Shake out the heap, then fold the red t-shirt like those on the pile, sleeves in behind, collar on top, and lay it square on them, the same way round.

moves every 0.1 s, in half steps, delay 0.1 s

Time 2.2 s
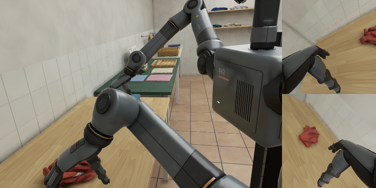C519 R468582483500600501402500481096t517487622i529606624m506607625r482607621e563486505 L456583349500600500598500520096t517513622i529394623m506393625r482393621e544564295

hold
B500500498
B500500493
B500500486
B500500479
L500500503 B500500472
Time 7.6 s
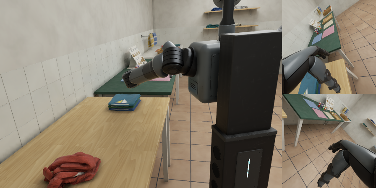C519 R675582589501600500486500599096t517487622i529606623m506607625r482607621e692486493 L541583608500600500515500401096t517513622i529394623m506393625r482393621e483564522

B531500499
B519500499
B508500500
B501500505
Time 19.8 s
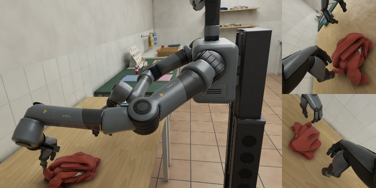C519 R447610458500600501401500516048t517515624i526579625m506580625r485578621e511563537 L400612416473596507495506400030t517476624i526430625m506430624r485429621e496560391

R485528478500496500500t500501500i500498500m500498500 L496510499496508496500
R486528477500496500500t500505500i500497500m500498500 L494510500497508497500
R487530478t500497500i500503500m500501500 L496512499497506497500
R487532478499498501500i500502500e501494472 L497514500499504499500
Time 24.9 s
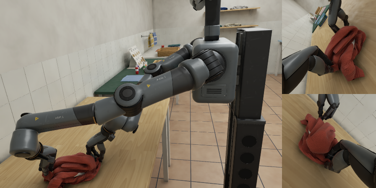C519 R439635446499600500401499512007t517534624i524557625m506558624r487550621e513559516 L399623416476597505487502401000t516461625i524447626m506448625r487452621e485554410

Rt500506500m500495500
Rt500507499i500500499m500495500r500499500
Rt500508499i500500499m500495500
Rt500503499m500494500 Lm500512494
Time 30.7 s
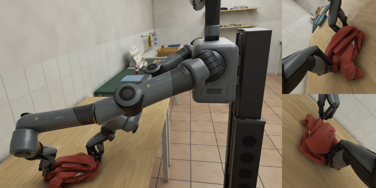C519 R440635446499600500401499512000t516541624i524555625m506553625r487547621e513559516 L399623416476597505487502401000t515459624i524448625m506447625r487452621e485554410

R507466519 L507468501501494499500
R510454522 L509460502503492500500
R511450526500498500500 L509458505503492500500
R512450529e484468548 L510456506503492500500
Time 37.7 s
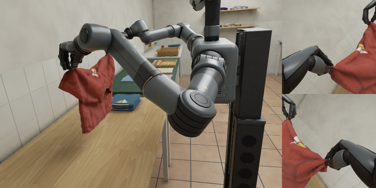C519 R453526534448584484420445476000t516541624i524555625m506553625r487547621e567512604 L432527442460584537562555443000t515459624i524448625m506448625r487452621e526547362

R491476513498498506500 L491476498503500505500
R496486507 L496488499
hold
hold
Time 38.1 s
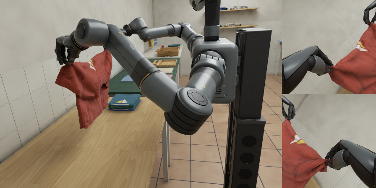C519 R451522537445582482422442476000t516541624i524555625m506553625r487547621e569511604 L430522442458582539560557444000t515459624i524448625m506448625r487452621e524546363

L500500500
hold
hold
R500500500
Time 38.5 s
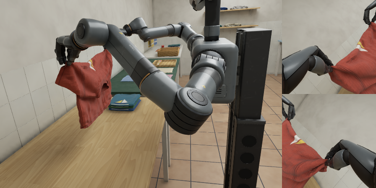C519 R451522537445582483422442476000t516541624i524555625m506553625r487547621e569511604 L430522442458582539560557445000t515459624i524448625m506448625r487452621e524546363

hold
hold
R489448503 L487448502
R476396506 L476396506
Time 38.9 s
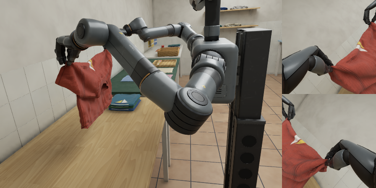C519 R451521537445582483422443476000t516541624i524555625m506553625r487547621e569511604 L430522442458582539560557444000t515459624i524448625m506448625r487452621e524546363

R480398504e478480491 L480396504500500500500e471414514
R492448500e487482491 L492446500
R506510500503500500500e506496500 L506510500e500516500
R520578496501500501500e525518511 L520578499e501600501
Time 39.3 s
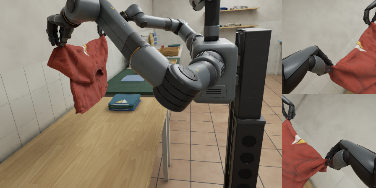C519 R448505537445582482422443476000t516541624i524555625m506553625r487547621e564507602 L426505443458582539560557444000t515459624i524448625m506448625r487452621e518532365

R527626494e535534518 L527626494e520640502
R528634493 L528634490e548622497
R524596494 L522596493
R513536498 L513536498
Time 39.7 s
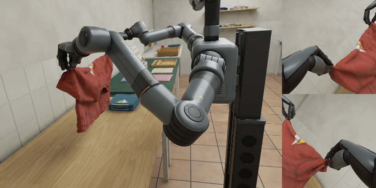C519 R453530536445582483422443476000t516541624i524555625m506553625r487547621e570512605 L432530442458582539561557445000t515459624i524448625m506448625r487452621e523555365

R492462503 L493464502
R471398506 L472400507
R461362508 L461362508
R465374506 L465372506
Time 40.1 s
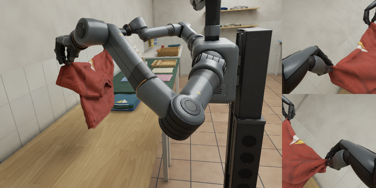C519 R450518537445582483422442476000t516541624i524555625m506553625r487547621e568511604 L429518443458582539560557444000t515459624i524448625m506448625r487452621e520551366

R485428502 L483424504
R504498498 L503496503e491512508
R524582497 L524584497e512604508
R538644494 L538646491e546646503
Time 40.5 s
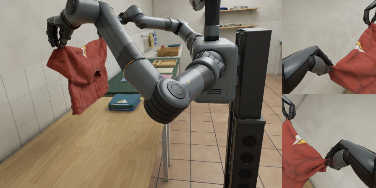C519 R447508537445582483422442475000t516541624i524555625m506553625r487547621e563507602 L426508443458582539560557444000t515459624i524448625m506448625r487452621e512541369

R541648491 L539648486e571626496
R526586491 L525584493
R504504498 L506506500
R478418507 L479420505
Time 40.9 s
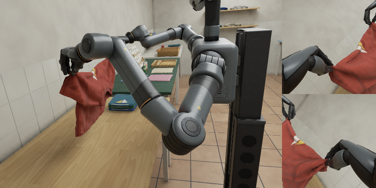C519 R454532536445582483422442476000t516541624i524555625m506553625r487547621e571514605 L432532442458582539560558445000t515459624i524448625m506448625r487452621e522565369

R459362509 L459362509
R459356507e459452477 L458354508
R479410503 L478408504
R500482500 L500482500
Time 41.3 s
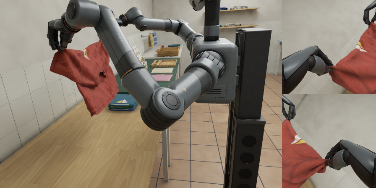C519 R446506538445582483422442475000t516541624i524555625m506553625r487547621e564507602 L425506443458582539561557444000t515459624i524448625m506448625r487452621e509548372

R522570496 L522570496
R535618494 L535616494
R527586494 L525584493
R510528498 L508528497
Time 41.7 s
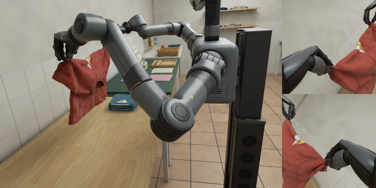C519 R451521537445582483422443475000t516541624i524555625m506553625r487547621e568510604 L430521442458582539561557445000t515459624i524448625m506448625r487452621e515555370

R500504500
hold
hold
hold
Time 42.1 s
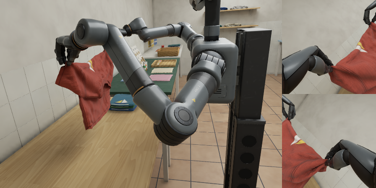C519 R451522537445582483422442475000t516541624i524555625m506553625r487547621e569511604 L430522442458582539560557445000t515459624i524448625m506448625r487452621e517558369

hold
hold
hold
L501500501
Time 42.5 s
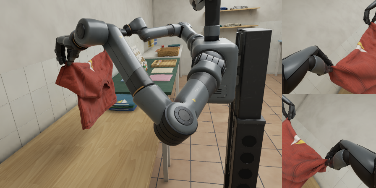C519 R451522537445582483422442475000t516541624i524555625m506553625r487547621e569511604 L430522442458582539561557445000t515459624i524448625m506448625r487452621e517558369

hold
hold
L500498500
hold
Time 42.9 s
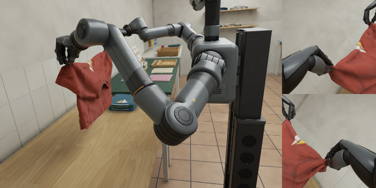C519 R451522537445582483422442475000t516541624i524555625m506553625r487547621e569511604 L430522442458582539560557445000t515459624i524448625m506448625r487452621e517558369

hold
hold
hold
hold
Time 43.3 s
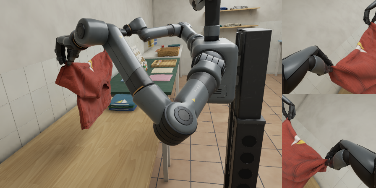C519 R451522537445582483422442475000t516541624i524555625m506553625r487547621e569511604 L430522442458582539561557445000t515459624i524448625m506448625r487452621e517557369

hold
hold
hold
hold
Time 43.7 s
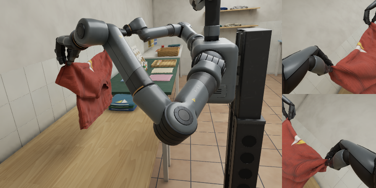C519 R451522537445582483422442475000t516541624i524555625m506553625r487547621e569511604 L430522442458582539561557445000t515459624i524448625m506448625r487452621e517557369

hold
hold
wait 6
B493500500
B479500500
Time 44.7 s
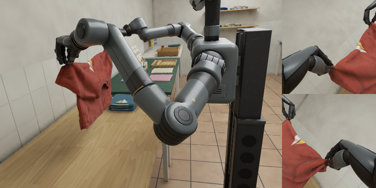C519 R451522537445582483422442475000t516541624i524555625m506553625r487547621e569511604 L430522442458582539561557445000t515459624i524448625m506448625r487452621e517557369

B464500501
B453500501
L520490496 B446500500
B443500500
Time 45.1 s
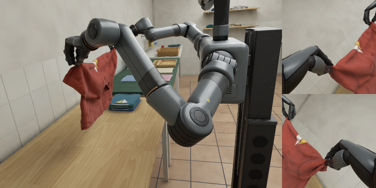C519 R463523533446582483422443475000t516541624i524555625m506553625r487547621e582511601 L442523439458582539561557445000t515459624i524448625m506448625r487452621e530557366

B447500500
B455500500
B467500500
B482500500
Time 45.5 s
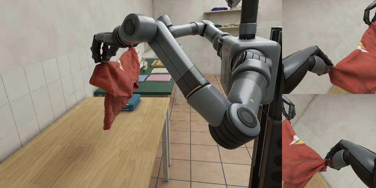C519 R487522528445582483422442475000t516541624i524555625m506553625r487547621e604511596 L466522434458582539560557445000t515459624i524448625m506448625r487452621e552557361

hold
hold
hold
hold
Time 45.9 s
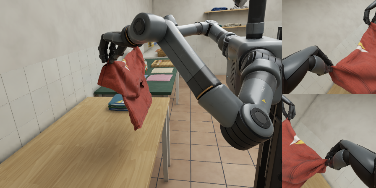C519 R491522527445582483422442475000t516541624i524555625m506553625r487547621e608511595 L470522433458582539561557445000t515459624i524448625m506448625r487452621e557557360

hold
hold
hold
hold
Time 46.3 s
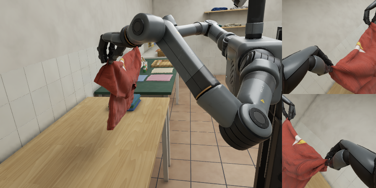C519 R491522527445582483422442475000t516541624i524555625m506553625r487547621e608511595 L470522433458582539560557445000t515459624i524448625m506448625r487452621e557557360

hold
hold
hold
hold
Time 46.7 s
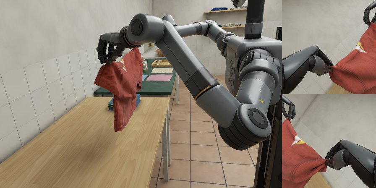C519 R491522527445582483422443475000t516541624i524555625m506553625r487547621e608511595 L470522433458582539561557445000t515459624i524448625m506448625r487452621e557557360

hold
hold
hold
hold
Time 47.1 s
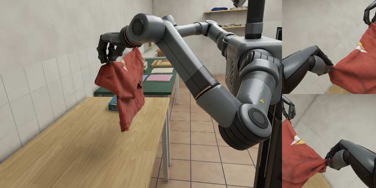C519 R491522527445582483422442475000t516541624i524555625m506553625r487547621e608511595 L470522433458582539561557445000t515459624i524448625m506448625r487452621e557557360

hold
hold
hold
hold
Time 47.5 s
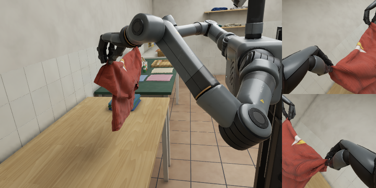C519 R491522527445582483422442475000t516541624i524555625m506553625r487547621e608511595 L470522433458582539561557445000t515459624i524448625m506448625r487452621e557557360

hold
hold
hold
hold
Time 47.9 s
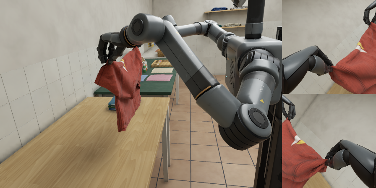C519 R491522527445582483422442475000t516541624i524555625m506553625r487547621e608511595 L470522433458582539561557445000t515459624i524448625m506448625r487452621e557557360

hold
hold
hold
hold
